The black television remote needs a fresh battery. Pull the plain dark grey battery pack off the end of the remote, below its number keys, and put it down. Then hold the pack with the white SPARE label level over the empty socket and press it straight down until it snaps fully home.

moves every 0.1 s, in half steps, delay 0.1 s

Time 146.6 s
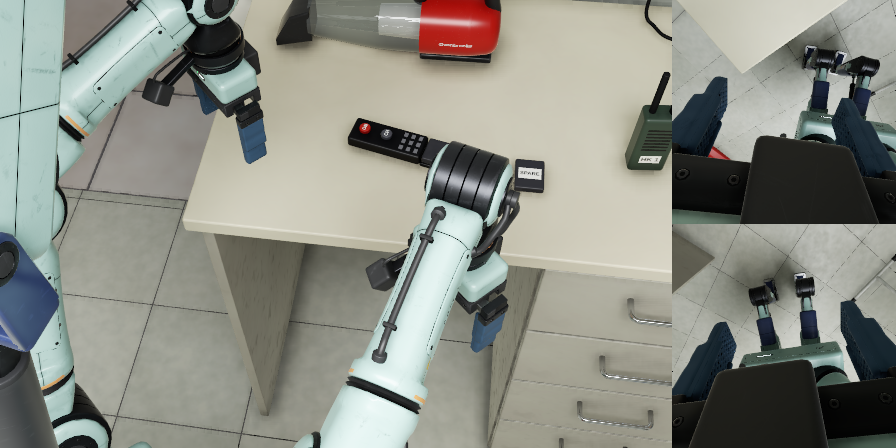C556 R524709361500600500559500419094e492681301 L459703424500600500559500419094e408674377

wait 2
R500502500 L500502500
Re501486493 Le495488498
Re502478488 Le491480495
Re502468484 Le489472494
Re502466484 Le489468494
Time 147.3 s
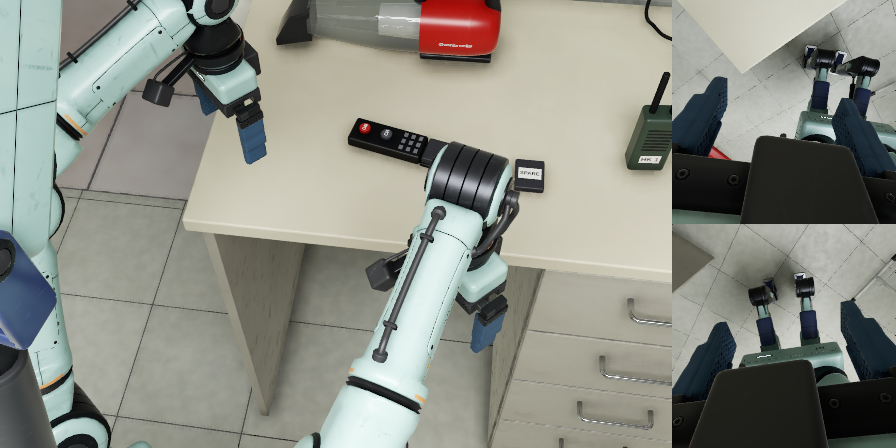C556 R524709361500600500559500419094e492678299 L459703424500600500559500419094e407671377

Re501462482 Le489464494
Re501456482 Le489460494
Re503454481 Le486456493
Re504450483 Le488452492
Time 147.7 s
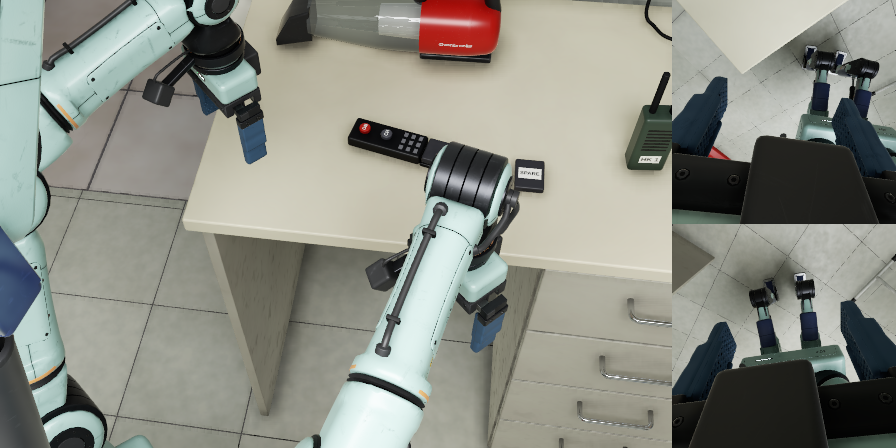C556 R524709361500600500559500419094e492671296 L459703424500600500559500419094e405665376

R500502500e504446483 L500502500e489450494
Re505444485 Le489448494
Re505444487 Le490446496
Re506444489 Le492446497
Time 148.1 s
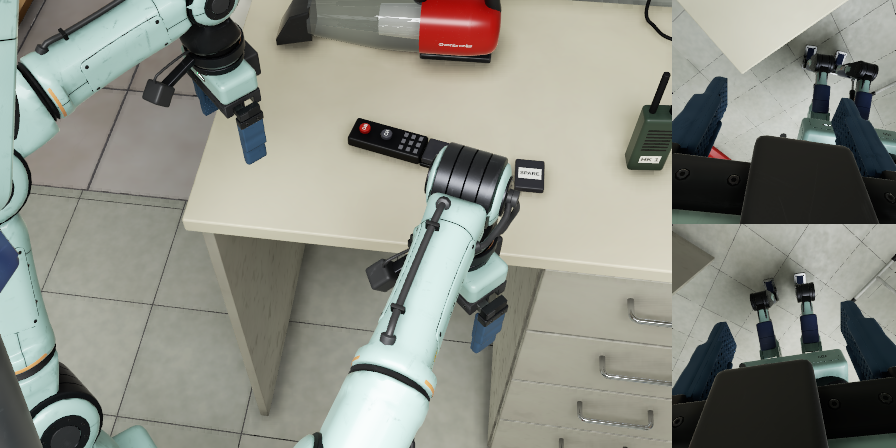C556 R524710361500600500559500419094e493664294 L459703424500600500559500419094e404658375

Re507444491 Le495446498
Re508444492 Le497446497
Re508442494 Le497444499
Re509440496 Le498442501
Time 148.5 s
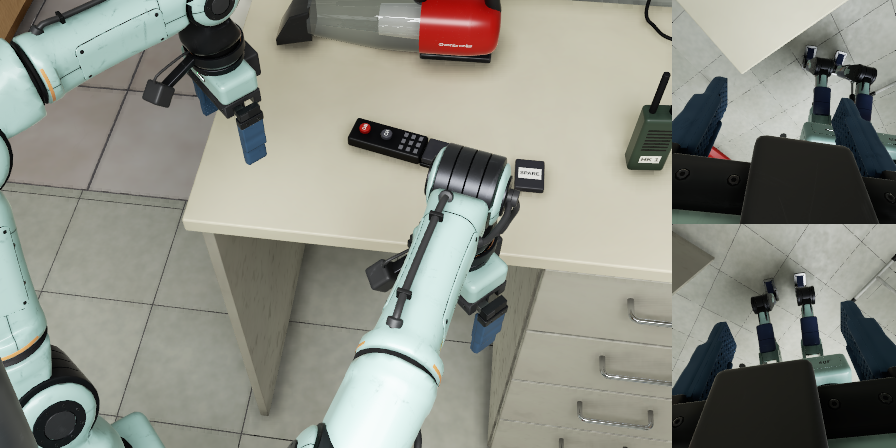C556 R524710361500600500559500419094e494652292 L459703424500600500559500419094e402646374

Re512438497 Le499440503
Re513436499 L500500500e501440502
Re513436501 Le503440503
R500498500e514436503 Le504440505
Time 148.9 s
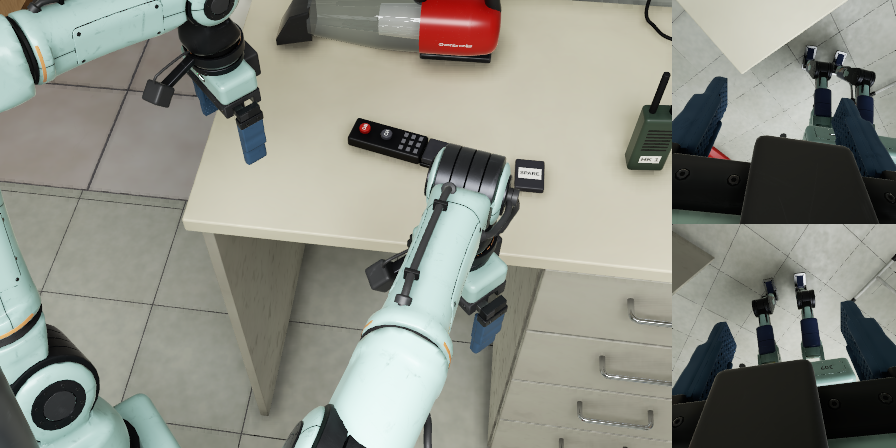C556 R524710361500600500559500419094e496641292 L459703424500600500559500419094e402636375

Re515442505 L500498500e505448507
Re513452505 Le505458507
Re510464504 Le504468505
R499498498e508474503 Le503476503
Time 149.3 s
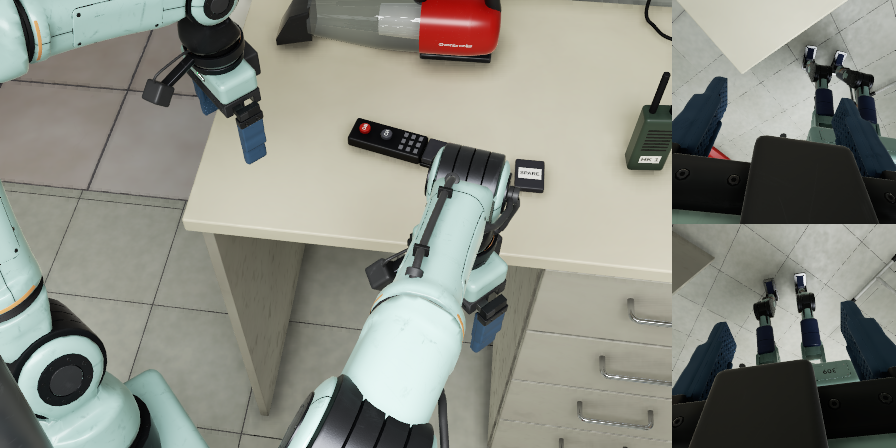C556 R524710361500600500559500419094e499632293 L459703424500600500559500419094e403628376

Re505480502
R500496500 L500496500
hold
hold
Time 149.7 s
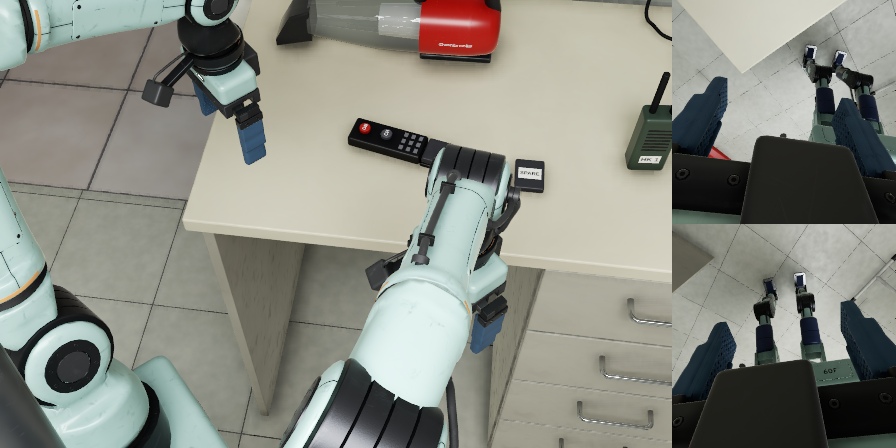C556 R524709361500600500559500419094e499629293 L459703424500600500559500419094e404626376

L500498500
hold
hold
R497502514506510504460 L519506509501508497478
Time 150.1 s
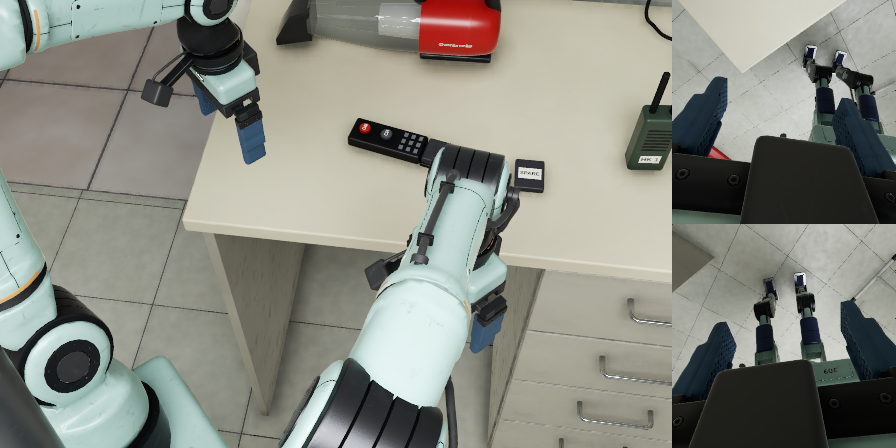C556 R524709361500600500559500419094e499629293 L459703424500600500559500419094e404626376

R491506530513522510460 L538512519500516496500
R481512553521542519460 L569524534501530491500
R476516573529556527460 L593534546501540487500
R473518585533564532460 L611542553502548484500
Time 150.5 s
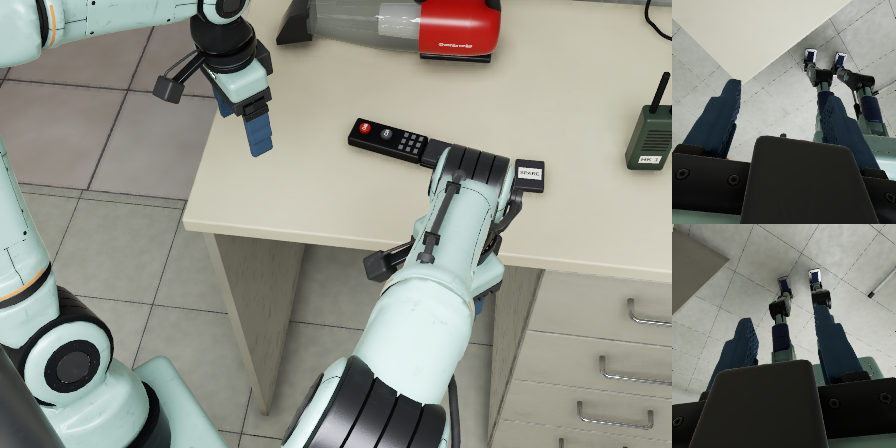C556 R522711367494599509545511411027e500630295 L466705427503600500549498413072e411628382

R474518587535568533486 L616546555502554484500
R474516587537568532500 L616548555503556481500
R475514586537568532500 L616550554503558481500
R476514584537568532500 L613552552503556481500
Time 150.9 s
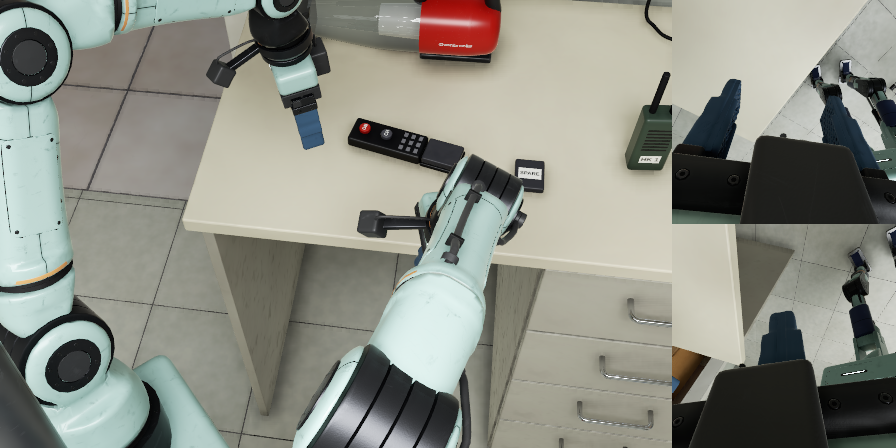C556 R517714382484593534503535406000e502632297 L486714437513599498519496402072e425635394

R480514582537570532500 L611556553503552481500
R481514579537570532500 L611558553502548484500
R482514577537570532500 L609562552503542486500
R483514574537568532500 L604564547503540486500
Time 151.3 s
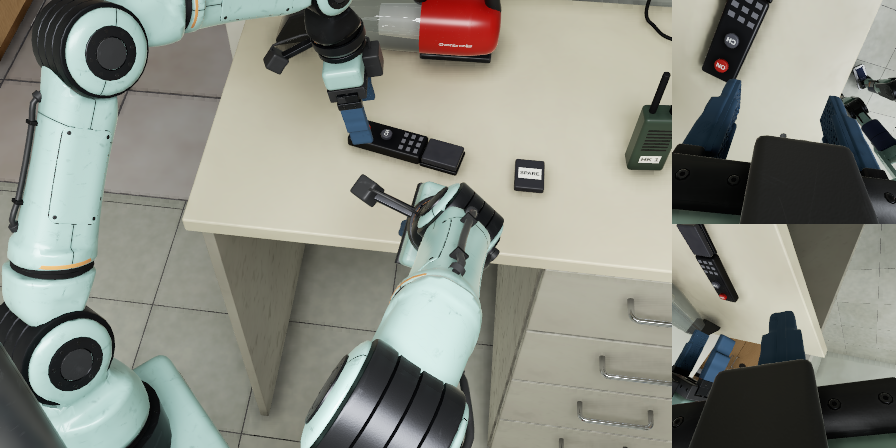C556 R513716396486579560459550424000e504633299 L505723446521598494487496401072e439649405

R489516572535568533500 L595564545503538486500
R489516567535568533500 L573554535502532488500
R491516567535570533500 L552540526502524490500
R488516570537570532500e564572554 L528522514502514495500
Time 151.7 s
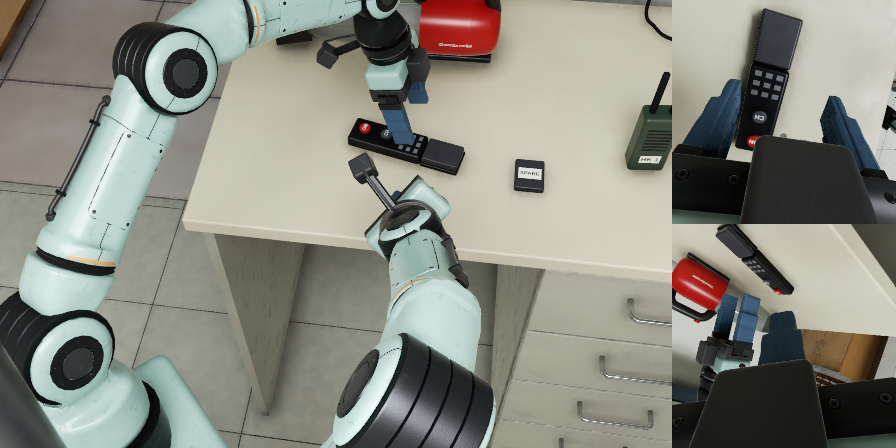C556 R511720409501563578424551460000e513641303 L521734453526596489466499406072e450665412

R486518580537570532500
R481524590537568532500
R481532595537568532500
R480536593537570532500
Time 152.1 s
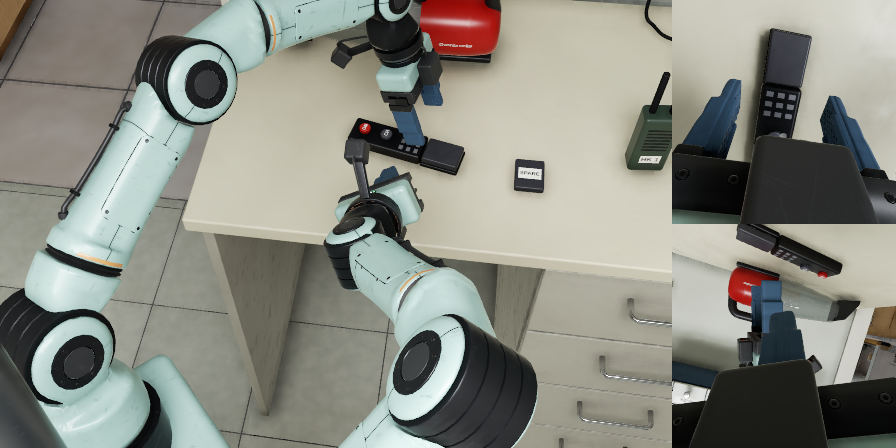C556 R509723423525548584408538506000e518655319 L523736454527596489462500408072e451667412

R480538586537570530500
R480538578537568530500
R483538568534564529500
R488532548527550523500
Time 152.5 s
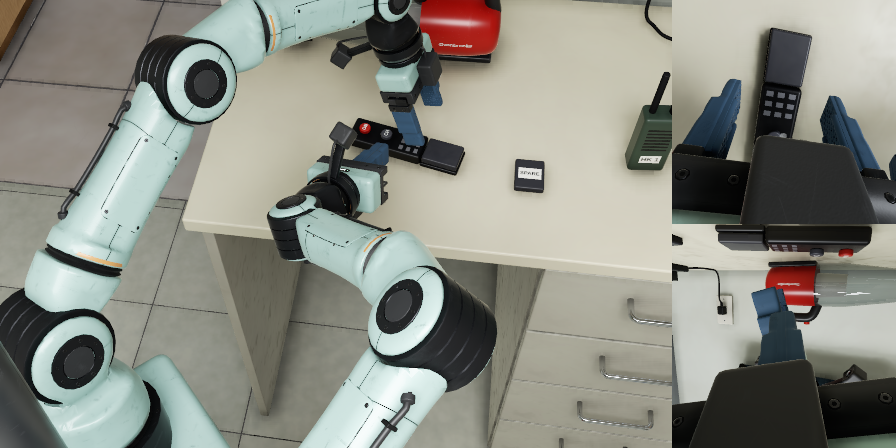C556 R506730438551537578414514549000e511673340 L523736454527596489462500407072e451667412

R492524532520536516500
R496512517512520508500
hold
R499500503
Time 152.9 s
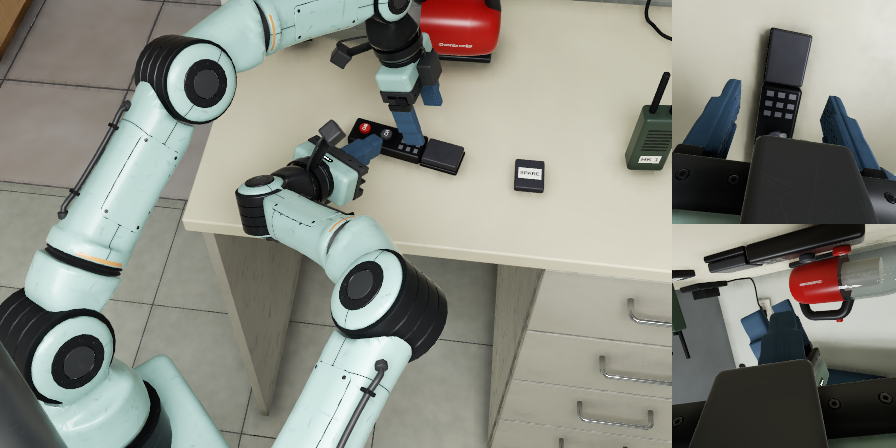C556 R505734443563534570426500567000e505680347 L523736454527596489462500407072e451667412

hold
hold
R510510513 L509510496
R522520528 L520522492
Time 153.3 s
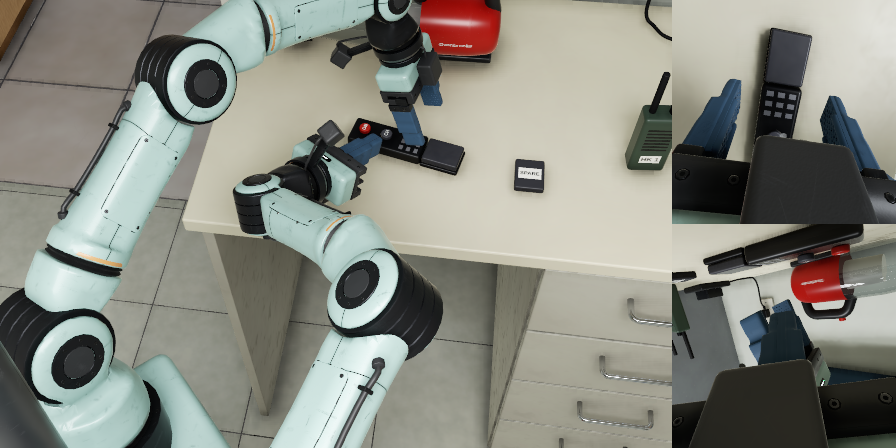C556 R505734444563534570426500567000e505680347 L523736454527596489462500407072e452667412

R540536548 L538540482
R549546560 L548552480
R543552551 L542556480
R529550533 L528554488
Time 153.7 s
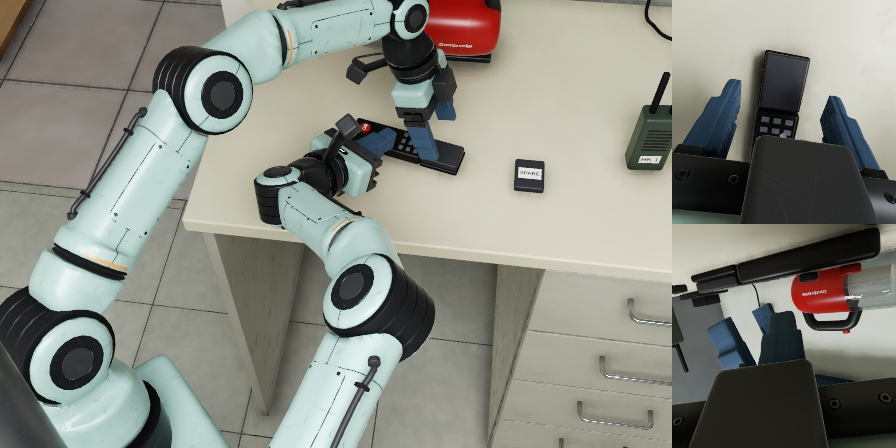C556 R512741453563534569426500567000e503689350 L530744451527596489462500408072e457672412

R513540516 L513540495499500498500
R504530505 L506528498
R500520500 L500516500
R499516498
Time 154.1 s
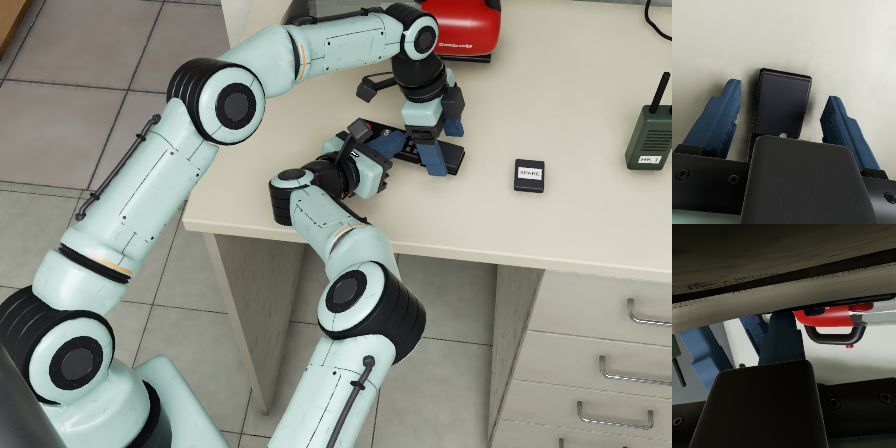C556 R514745455563533570426500567000e501693351 L532750450528595489462500408072e458676412

hold
R499516498496500502500 L501500502500500500460
L501500502500500500460
L501500502500500500460
hold
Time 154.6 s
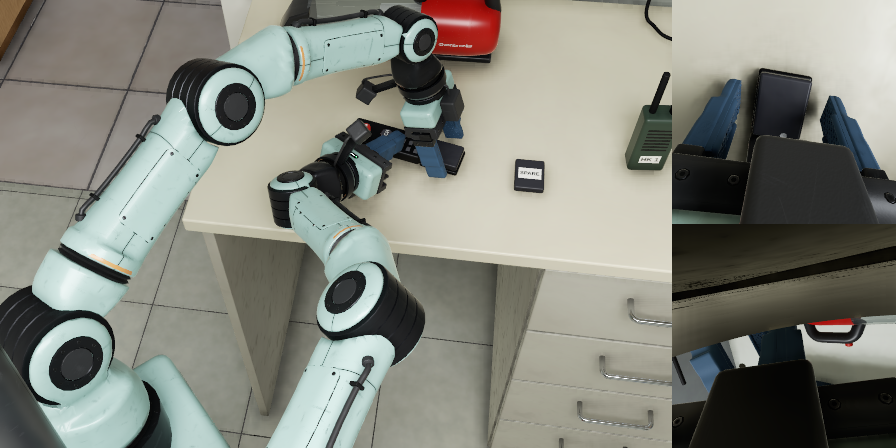C556 R514745455564532570426500567000e501693351 L532750450528595489462500408072e458676412

hold
L501500502500500500460
L500500500500500500490
L501500502500500500490
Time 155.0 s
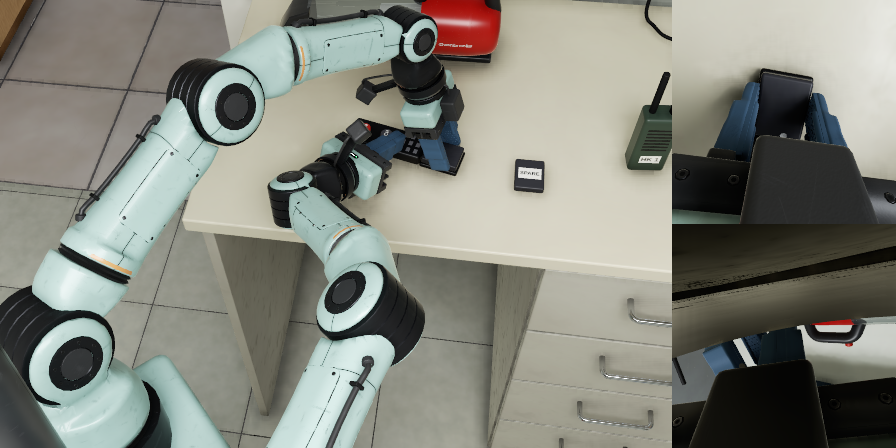C556 R514745455564532570426500567000e501693351 L532750450528595489462500408043e458676412

L501500502500500500490
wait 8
L503494503
L502486504
L503474503
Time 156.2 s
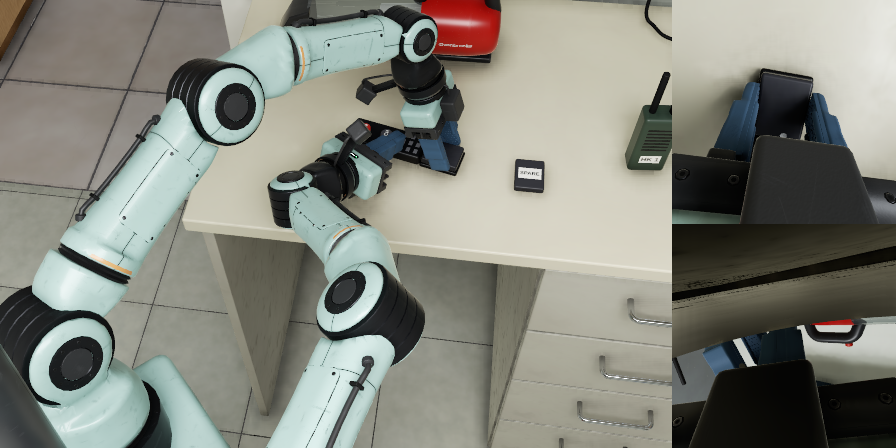C556 R514745455564532570426500567000e501693351 L532749450528595489462500408043e458676412

L501468502
L502466499
L500466500
L500478500
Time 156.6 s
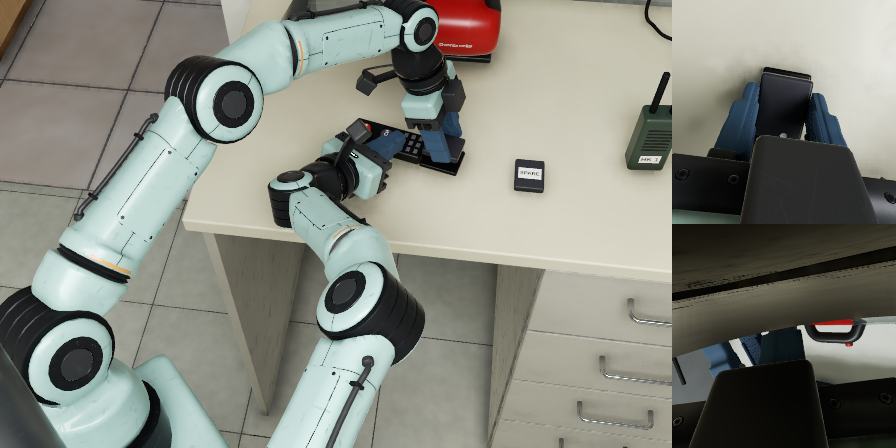C556 R514745455564532570426500567000e501693351 L532744450528595489462500408043e458673411

hold
hold
hold
R499498498
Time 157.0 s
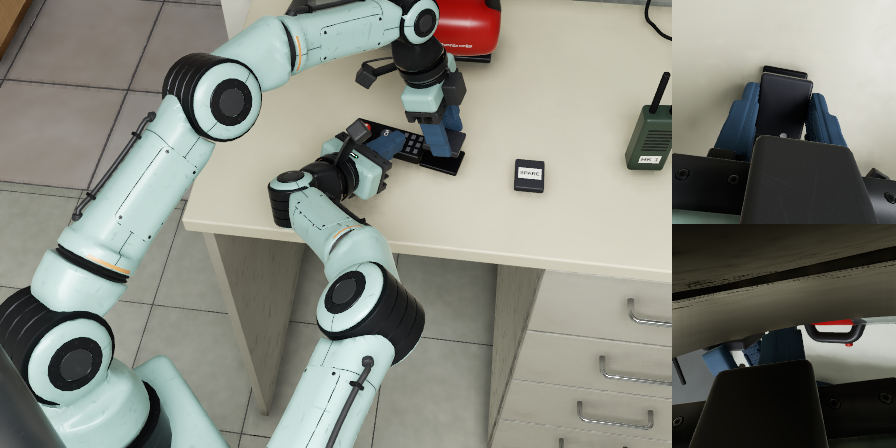C556 R514745455564532570426500567000e501693351 L532742450528595489462500408043e458673411

R495482493
R478464474
R458450452
R437450427
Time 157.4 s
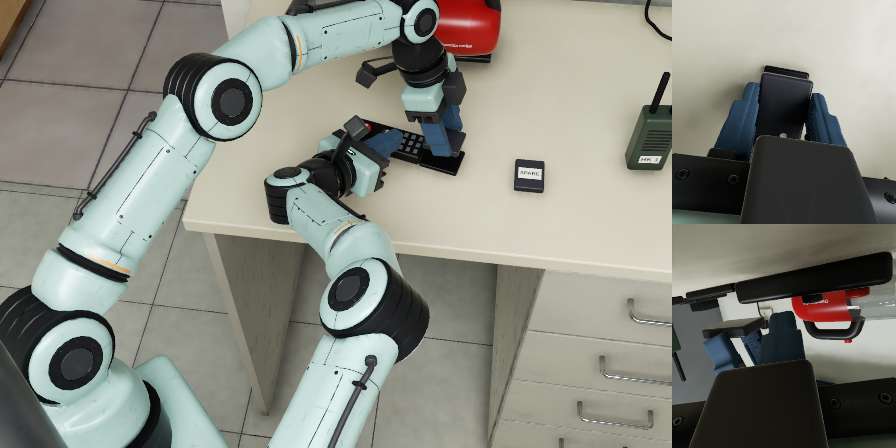C556 R511741451563534570426500567000e503688350 L532742451528595489462500408043e458673411

R431452412
R443454405497498497500
R461456408494492496500 L500500500
R481466423489482489500
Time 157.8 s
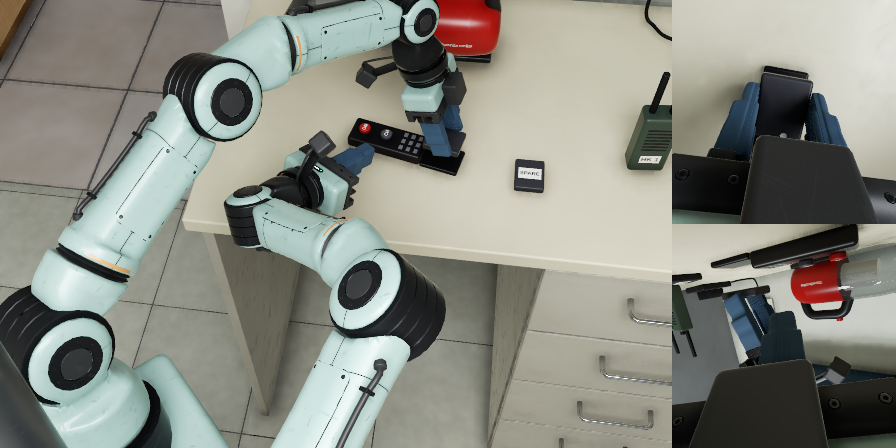C556 R500733436562534571424502565000e507676344 L532742450528595489462500408043e458673411

R493476442484472487500 L501500497
R497482458480464482500 L506502489500494500500
R502484462480462482500 L513502473500486500500
R505484459480460482500 L523502451500474500500
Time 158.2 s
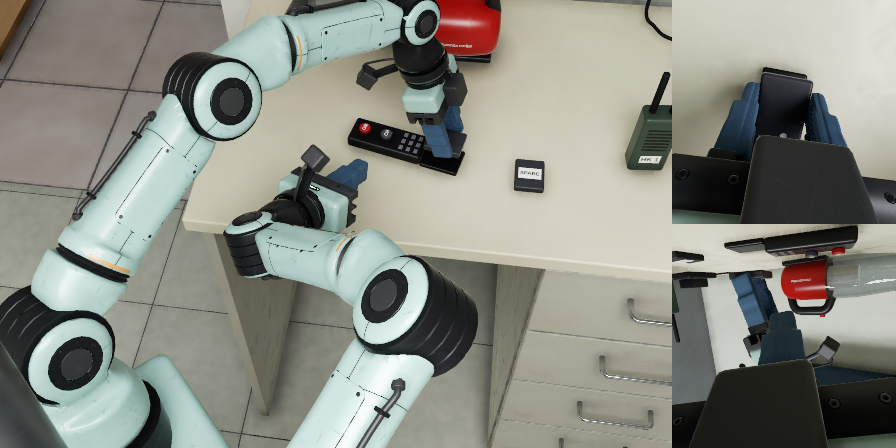C556 R499728427551537578414515549000e513667335 L533742449528595489465500406043e458671410

R508486458480462482500 L532504430500464500500
R512484456479462481500 L538504419500456500500
R512486456479462481500 L539506417500454500500
R514484455480460482500 L533508428500458500500
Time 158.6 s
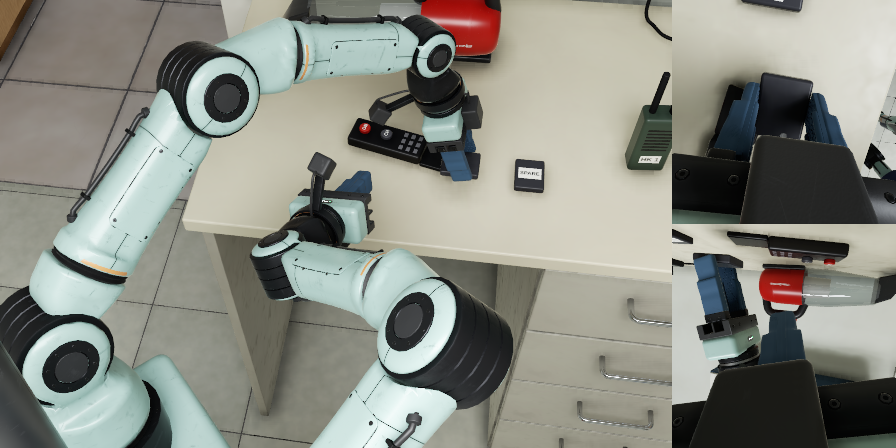C556 R501726419537542583408530525000e517658323 L539743436530595497488500401043e459662404

R516484454480460482500 L527514441500462500500
R517484454480462482500 L519528457
R517486452480462482500 L512542471498488501500
R517486452480462482500 L505546485
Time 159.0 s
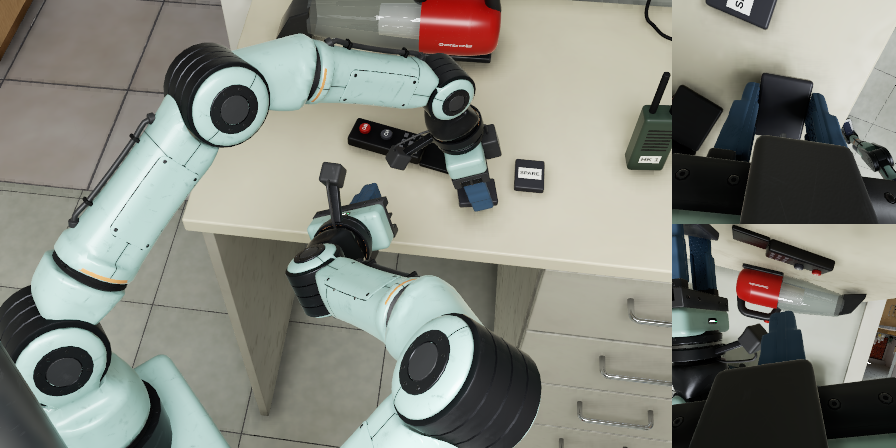C556 R504723411522549584409542499000e519649309 L543747427530595502505500400043e463660399

R517486452480462482500 L502536495
R517484452480462482500 L502520499
R519486451480462482500 L500508500
R517484452480460482500
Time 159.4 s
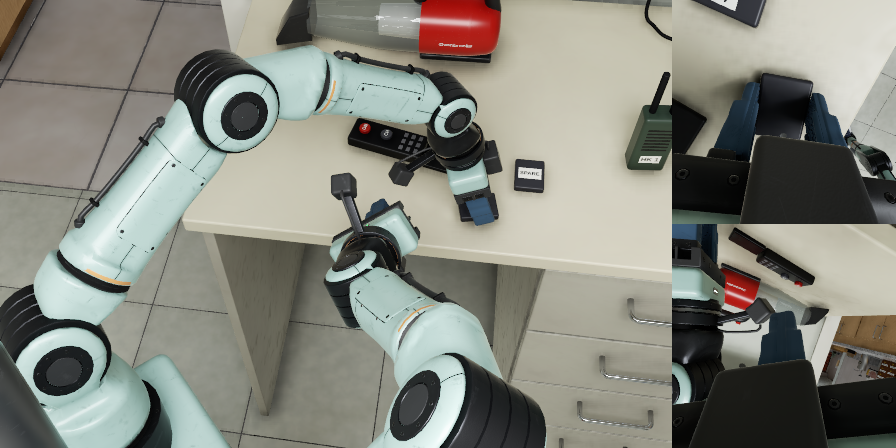C556 R507720403508557581417549474000e516641297 L543752427530595501506499400043e465662399

R519486451478460483500
R518484449478462483500
R518484449480462482500
R518484449480462482500
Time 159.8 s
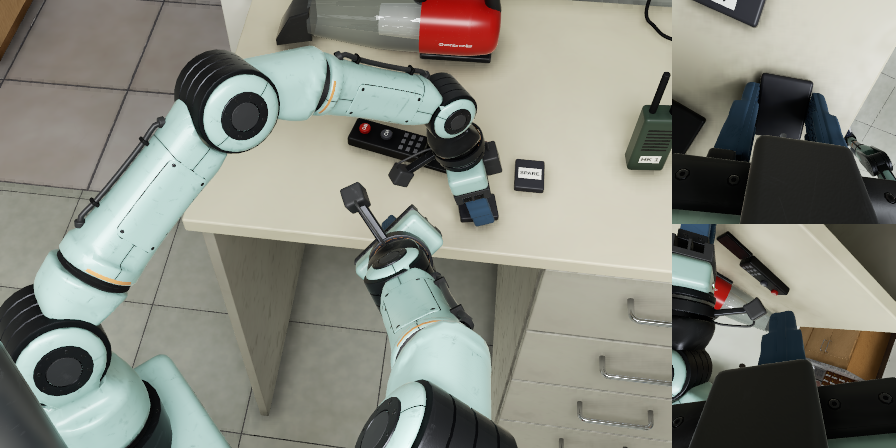C556 R510718394497567574432553449000e509634290 L543752427530595501505499400043e465662399

R520486448480462482500
R520486448479462481500
R519488447479462481500
R519486447480462482500
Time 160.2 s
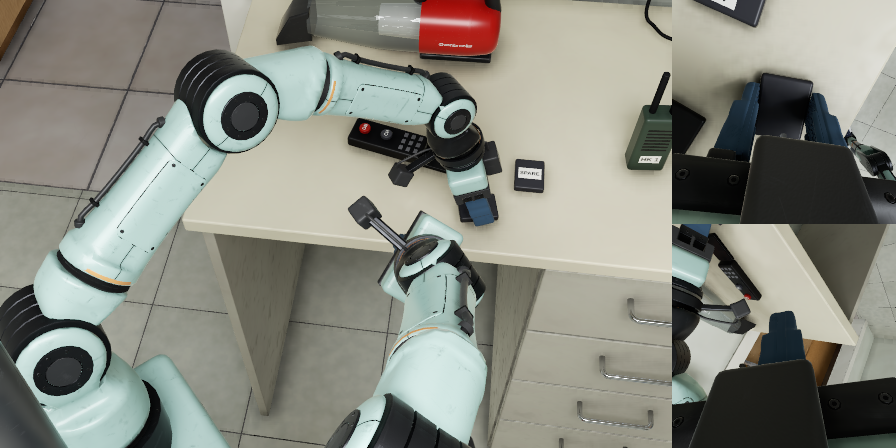C556 R513715385489576564452552429000e503630287 L543752427530595501505499400043e465662399

R521486448478462483500
R523486447478462483500
R521486448479460481500
R523486447480460482500
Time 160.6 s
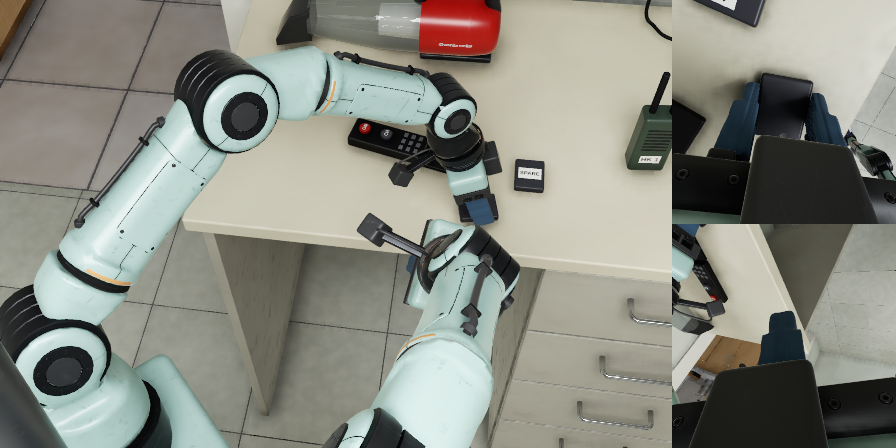C556 R517713376484585550476546414000e502629284 L543752427530595501505499400043e465662399

R523484447480462482500
R524484449480464482500
R521486452480466482500
R516488461484472487500
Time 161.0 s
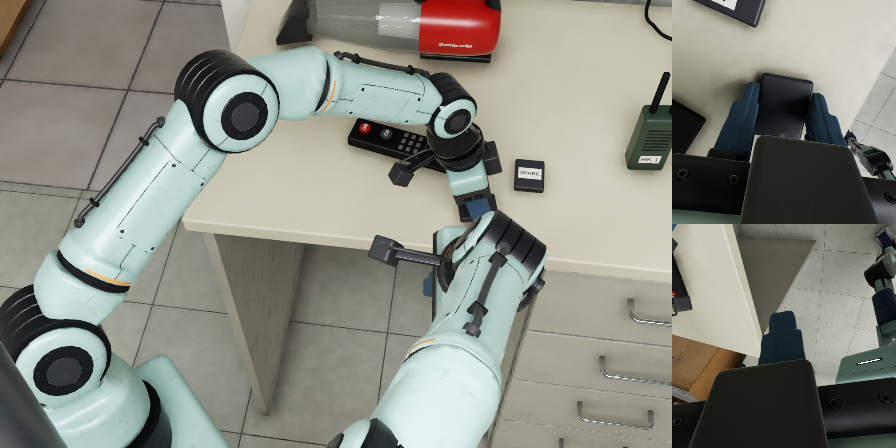C556 R521710367484592536501536407000e501629282 L543752427530595501505499400043e465662399

R512492471490480491500
R506496484494488496500
L500500500500500500529
hold
